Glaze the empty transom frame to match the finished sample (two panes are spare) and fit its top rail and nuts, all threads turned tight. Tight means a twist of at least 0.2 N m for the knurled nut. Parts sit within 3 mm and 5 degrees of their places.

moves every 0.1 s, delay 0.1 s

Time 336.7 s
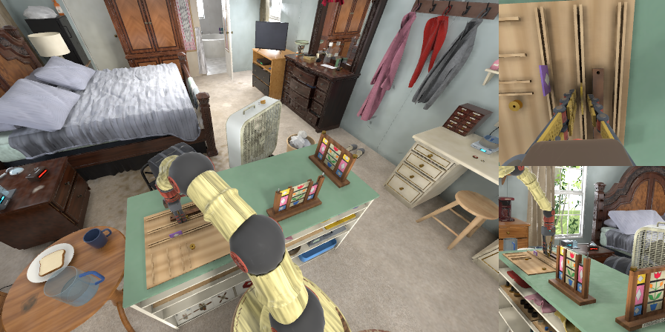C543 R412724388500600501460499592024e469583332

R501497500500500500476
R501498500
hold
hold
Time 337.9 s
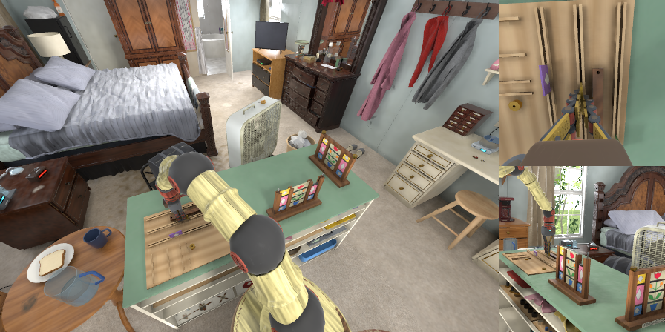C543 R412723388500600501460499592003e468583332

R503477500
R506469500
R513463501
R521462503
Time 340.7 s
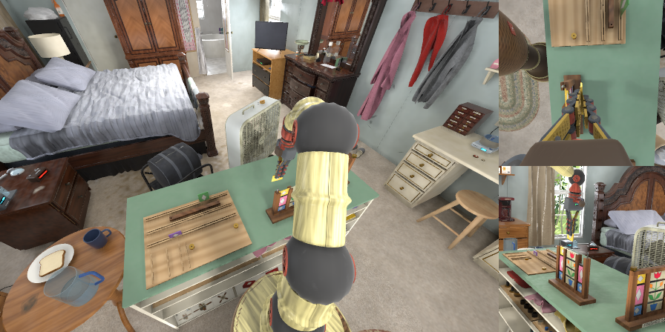C543 R542663412490599496460500592003e535546321

R555484509499500500500
R555484510499500501500
R554485509
R554485509
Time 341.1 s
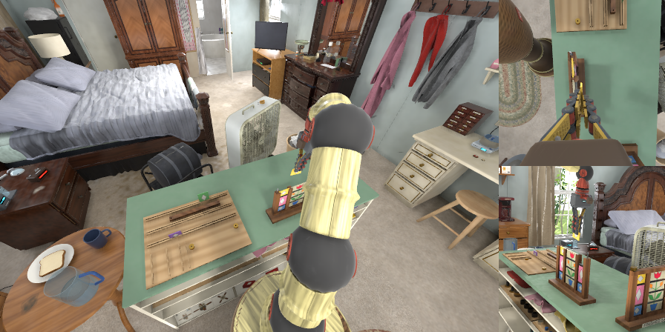C543 R565657417488599494460500592003e545549325

R550489508500500500500
R545495507
R536507505500500500500
R527517504
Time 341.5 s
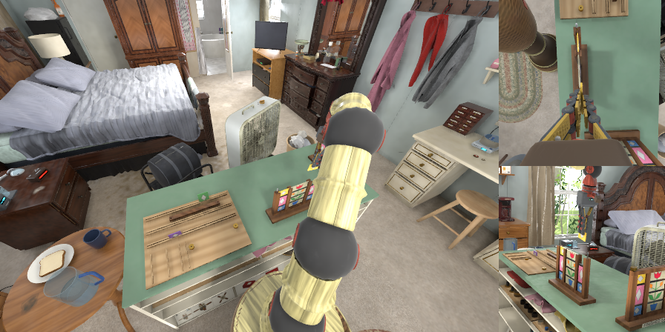C543 R585654420487599494460500592003e554553331

R515525502
R507526500
R501521498
R500513498
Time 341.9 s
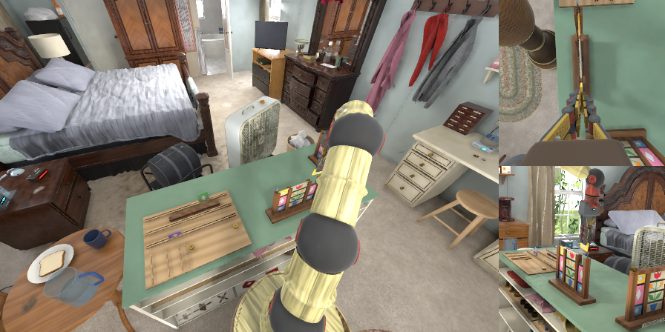C543 R591665421487599494460501592003e559558335

R499505498
hold
hold
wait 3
R499498497
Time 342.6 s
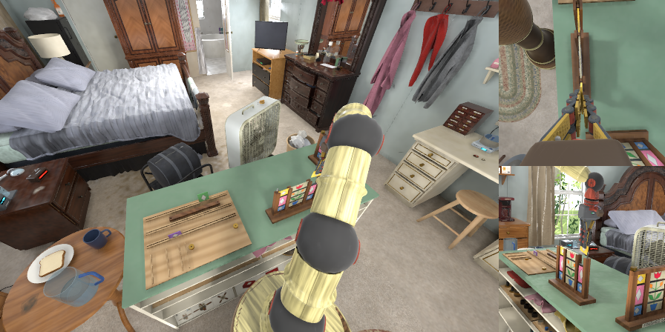C543 R591668421487599494460500592003e559560336

R498498497
hold
hold
hold
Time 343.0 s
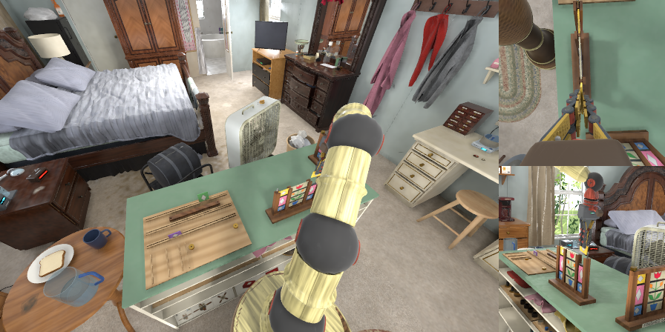C543 R591668421487599494460500592003e559559336

hold
hold
R500498498
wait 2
R500501498
R500504497500501500500
R500505497
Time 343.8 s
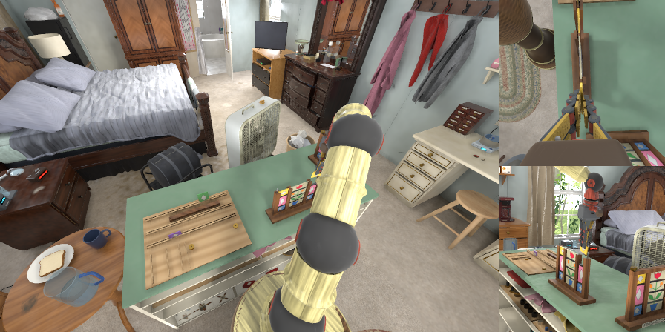C543 R591669421487599494460500592003e559559336

R500504498500500500500
R500504498
R500504499
R501503499
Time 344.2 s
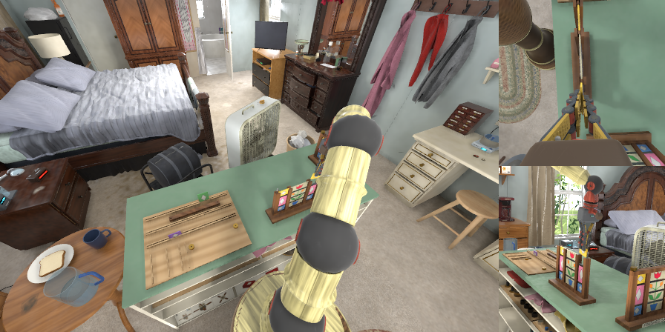C543 R591671421487599494461501592003e559560336

hold
R499500498502500496500
R498501497504500492500
R497502496504500490500
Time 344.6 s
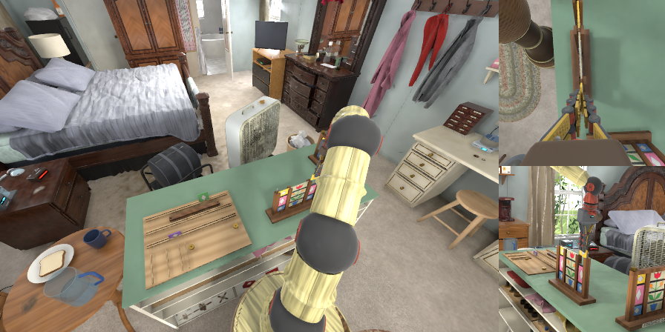C543 R591673421491599495461501592003e559560336

R497504497503500491500
R498511498502500495500
R499517498
R500518498
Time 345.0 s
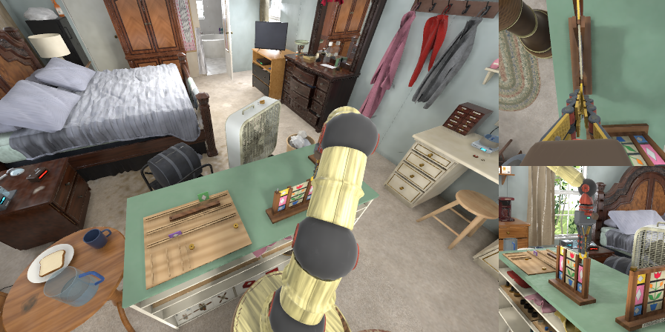C543 R590676421501600500460501592003e555557334

R500515498
R500507498
hold
R500498498
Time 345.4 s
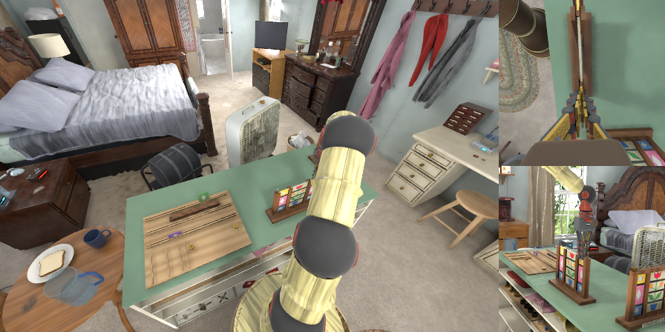C543 R590682420501600500461501592003e555560335

hold
R500498498500500500518
hold
hold
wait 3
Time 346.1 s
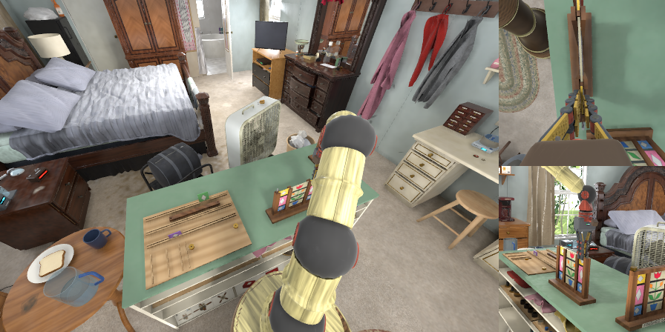C543 R590682420501600500460501592010e555560335

hold
hold
hold
hold
R500493499500500500506
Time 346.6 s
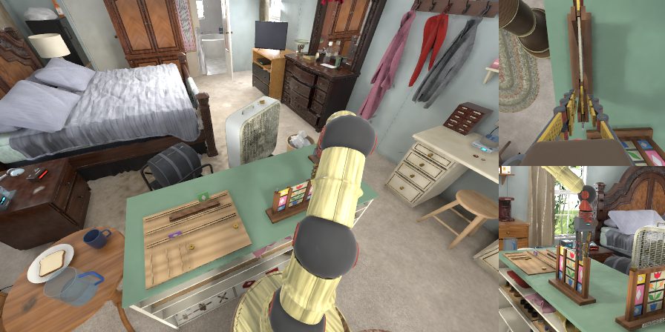C543 R590682420501600500460501592024e555560335

R500487499
R500477499
R499468498
R499457498
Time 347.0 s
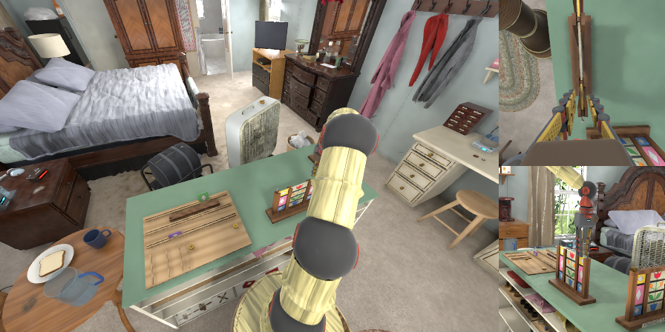C543 R590676420501600500461501592029e555558334

R498452497
R493454497
R486463497
R476477497
